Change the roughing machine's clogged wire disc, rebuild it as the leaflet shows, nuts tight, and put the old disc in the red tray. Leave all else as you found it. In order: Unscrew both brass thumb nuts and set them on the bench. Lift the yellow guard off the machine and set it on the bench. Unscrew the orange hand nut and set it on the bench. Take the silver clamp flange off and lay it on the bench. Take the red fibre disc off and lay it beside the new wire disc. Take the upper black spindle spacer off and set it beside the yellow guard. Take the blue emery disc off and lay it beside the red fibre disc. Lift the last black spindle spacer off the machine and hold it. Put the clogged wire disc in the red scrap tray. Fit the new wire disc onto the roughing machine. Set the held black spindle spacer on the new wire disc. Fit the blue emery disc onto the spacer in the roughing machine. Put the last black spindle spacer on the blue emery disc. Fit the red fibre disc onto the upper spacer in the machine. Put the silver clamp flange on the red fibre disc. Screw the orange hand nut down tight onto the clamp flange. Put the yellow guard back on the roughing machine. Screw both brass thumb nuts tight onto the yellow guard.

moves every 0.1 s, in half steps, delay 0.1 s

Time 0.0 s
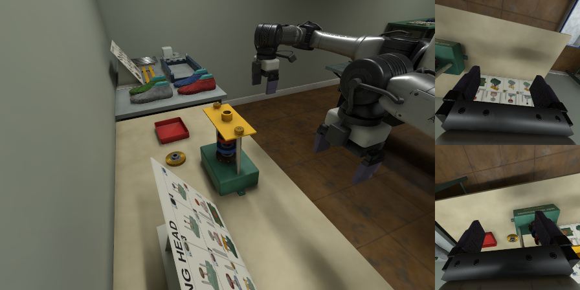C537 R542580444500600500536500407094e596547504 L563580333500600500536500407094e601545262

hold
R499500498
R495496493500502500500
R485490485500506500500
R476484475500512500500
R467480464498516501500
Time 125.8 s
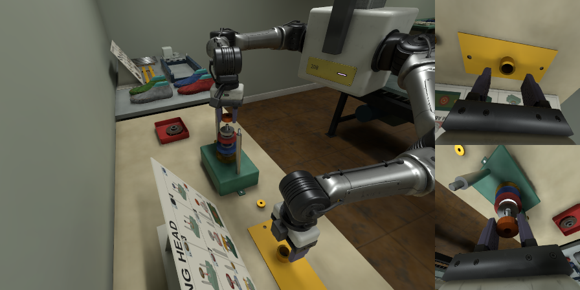C537 R505588398500600500401500517036e504546480 L538630315500600500536500407058e617576335

hold
R501502498
R499508497
R499516497
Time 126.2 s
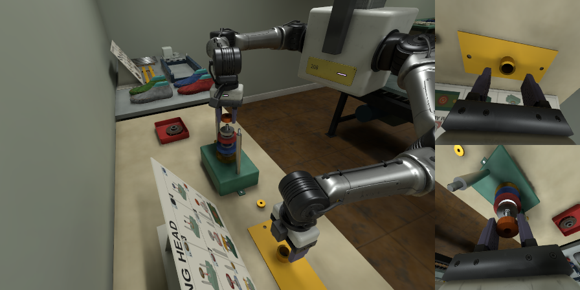C537 R505588398500600500401500517036e504546480 L539630315500600500536500407058e617576335

R500520500
R500522500
R500520500
R499522497500508500500
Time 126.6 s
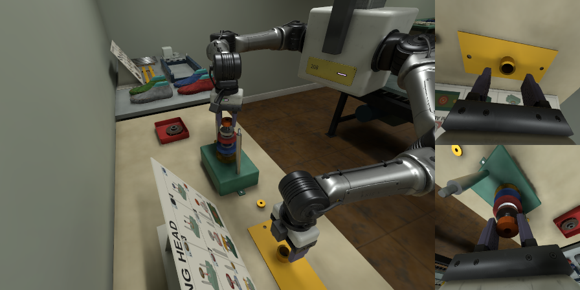C537 R505592398500600500401500517036e504548479 L538630315500600500536500407058e617576335

R498512499500548500500
R498504499500592500500e500500500
R498504499500614500500
R498504499500618500500
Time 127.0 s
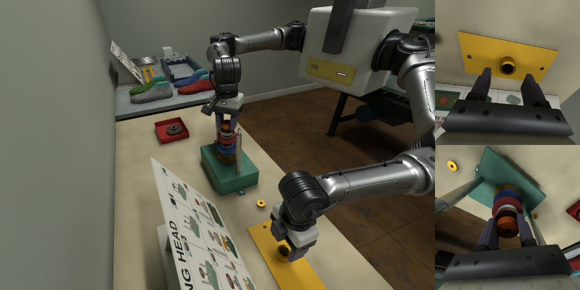C537 R505594398500600500419500559036e504550479 L538629316500600500536500407058e617575335

R498504499500620500500e500500500 Le501502498
R498504499500620500500
R498504499500620500500
R500504500500620500500e499500502
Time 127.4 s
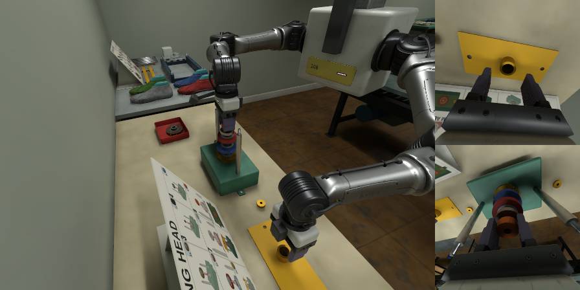C537 R505594398500600500484500599036e504550480 L538630316500600500536500407058e617576335

R500504500500620500500
R500504500500618500500
R500504500500618500500
R500504500500618500500e500502500
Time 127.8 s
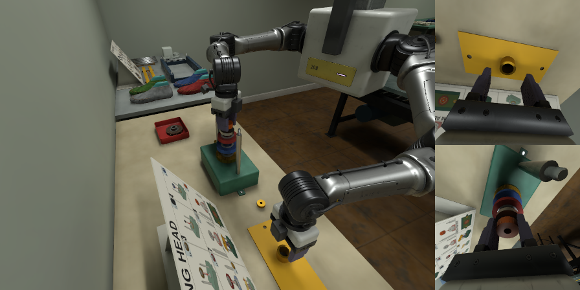C537 R505594398500600500574500567036e503551480 L539630315500600500536500407058e618576335

R500504500500620500500
R501502498500620500500
R501502498500618500500e500500500
R501502498500618500500
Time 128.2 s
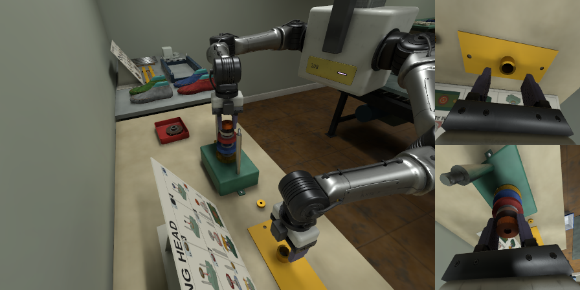C537 R505594398500600500600500496036e503551480 L538630315500600500536500407058e617575335

R501502498500618500500
R501502498500618500500
R501502498500618500500e501500498
R501502498500618500500
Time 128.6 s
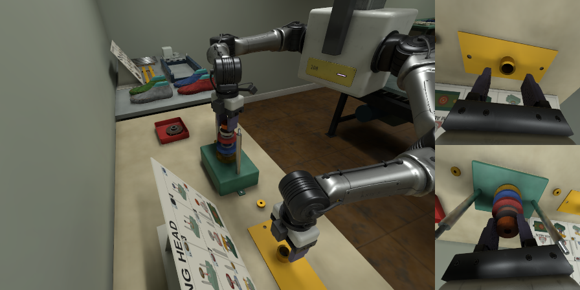C537 R505594398500600500551500414036e504551480 L539629315500600500536500407058e618576335

R502502497500618500500
R502502497500618500500e502506497
R499502497500618500500
R499502497500618500500e501502498
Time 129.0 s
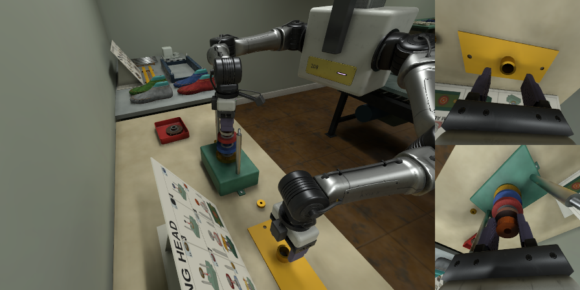C537 R505594398500600500466500406036e504552479 L538629316500600500536500407058e617575335

R499502497500618500500
R499502497500610500500
R499502497500568500500e500496500
R499502497500524500500
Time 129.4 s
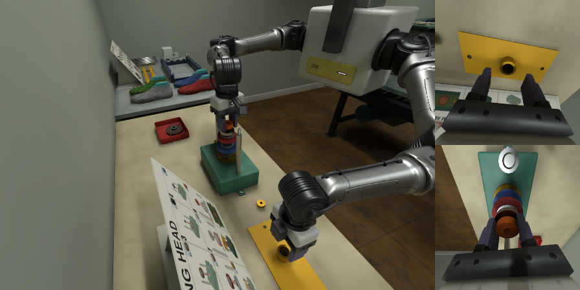C537 R505594398500600500411500455036e504553479 L538630316500600500536500407058e617575335

hold
hold
R499502497500500500512
hold
hold
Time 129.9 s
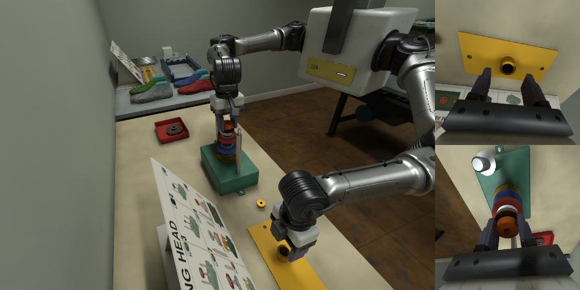C537 R505594398500600500406500465036e504552479 L538630316500600500536500407058e617576335

hold
hold
hold
R499498502500490500500
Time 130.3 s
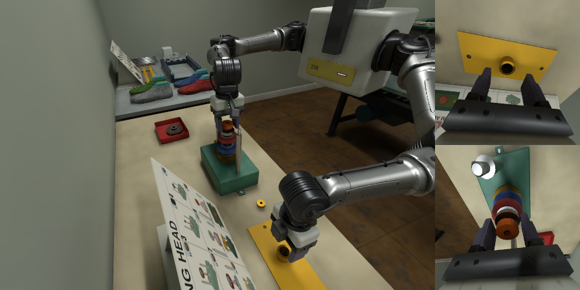C537 R505595397500600500406500465048e504552479 L539629315500600500536500407058e618576335

R500498500500450500500
R500500500500406500500
R500500500500386500500
R500500500500382500500e500498500
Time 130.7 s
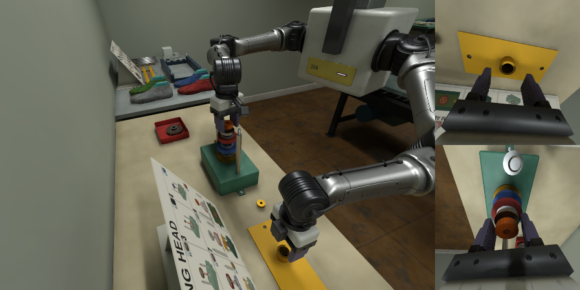C537 R505595397500600500425500434048e504552479 L538629315500600500536500407058e617576335

R500500500500380500500
R500500500500380500500e499492502
R502500501501382498500
R499500502500382500500
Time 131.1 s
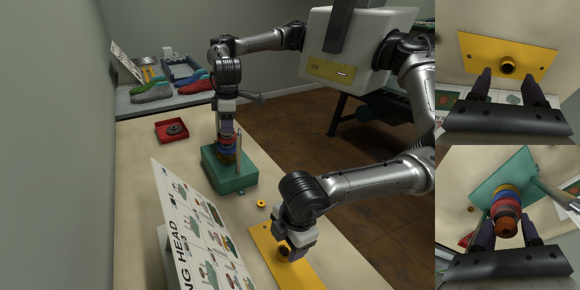C537 R505595398500600500516500401048e504551479 L538630315500600500536500407058e618576335

R500500500500380500500
R500500500500380500500e500496500
R500500500500382500500
R500502500500382500500
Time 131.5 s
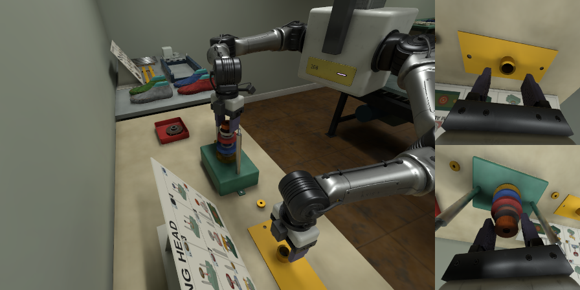C537 R505594398500600500587500451048e504551479 L538629315500600500536500407058e617575335

R500502500500382500500e499494502
R500498500500382500500
R500498500500382500500
R500498500500380500500
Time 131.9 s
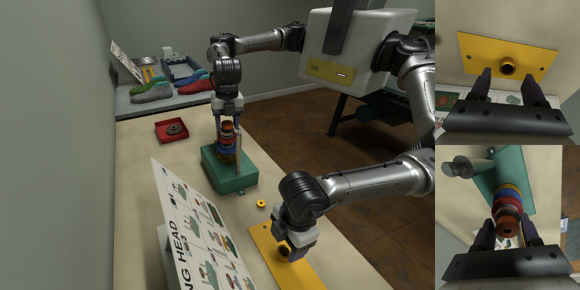C537 R505595398500600500597500526048e504551480 L539630315500600500536500407058e618576335

R500500500500380500500e500496500
R500500500500380500500
R500500500500382500500
R500502500500382500500e500500500
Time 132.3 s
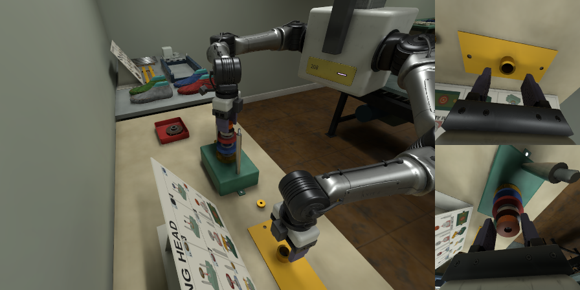C537 R505595398500600500529500596048e504551479 L538629315500600500536500407058e617575335

R500500500500380500500
R500500500500390500460
R500500500500432500460
R500500500500476500460
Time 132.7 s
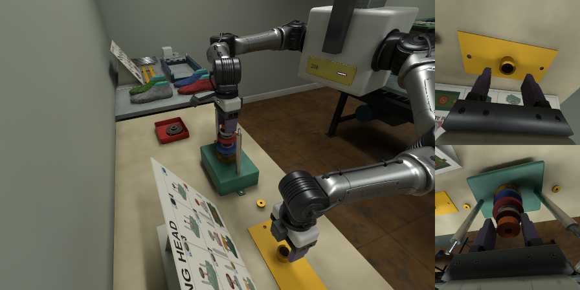C537 R505595398500600500450500587048e504551479 L538630315500600500536500407058e617575335

hold
R500500500500500500460
R501500498500500500490
R501500498500508500490e500494500
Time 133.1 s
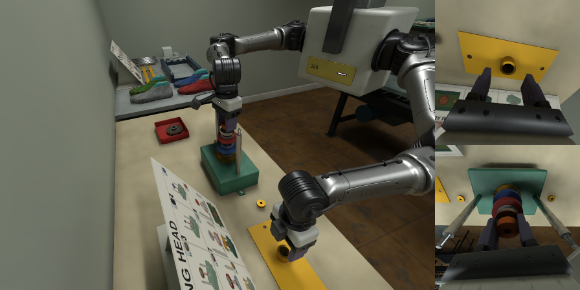C537 R505595398500600501446500584037e504551479 L538630316500600500536500407058e617575335

R501500498500550500490e500492500
R501500498500594500500
R501500498500614500500
R501500498499620502500
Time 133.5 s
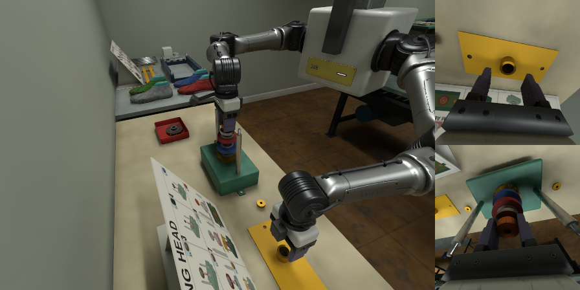C537 R505595398500600501479499598037e504550479 L538630316500600500536500407058e617576335

R501500498499620502500e500500500
R502500497500620500500
R502500497500620500500e501500498
R502500497499620502500
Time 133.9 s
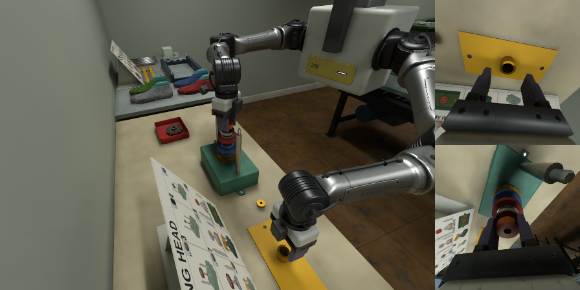C537 R505595398500600500571500570037e504551480 L538630316500600500536500407058e617575335

R502500497500620500500e500498500
R500500496500620500500
R500500496499620502500
R500500496500620500500e501502498
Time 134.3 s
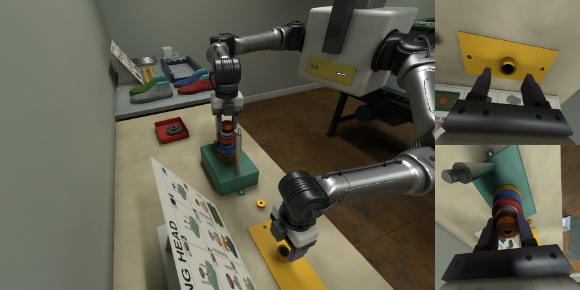C537 R505595398500600500600500500037e504551480 L539630316500600500536500407058e617576335

R500500496500622500500
R499500497500620500500
R499500497500620500500e500500500
R499500497502620501500
